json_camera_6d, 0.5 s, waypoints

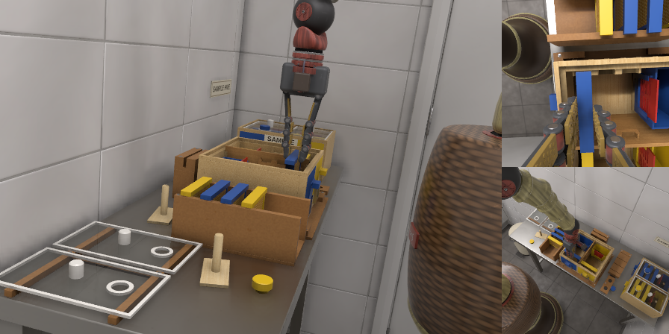R 94 -35 1024, -11 96 24, -96 -16 23, 19. Base. Camera 349, 11 -97 -24
{"arm": {"position": [0.094, -0.035, 1.024], "rotation": [-0.264, 0.206, -0.942, -0.958, -0.165, 0.233], "gripper": 0.019}, "base": [0.000, 0.000, 0.000]}

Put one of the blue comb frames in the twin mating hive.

{"arm": {"position": [0.094, -0.012, 1.032], "rotation": [-0.263, 0.201, -0.944, -0.959, -0.166, 0.232], "gripper": 0.012}, "base": [0.000, 0.000, 0.000]}
